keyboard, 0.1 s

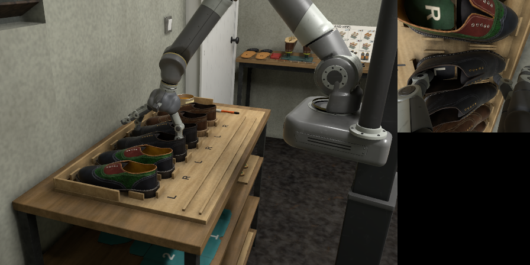R -141 539 1275, -23 97 8, -92 -24 31, 139, tips 0 -82 176, 30 124 158, 0 80 178, -30 125 157. Base. Camera 641, 1 39 92, 100 -2 0

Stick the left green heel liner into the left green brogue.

> d1
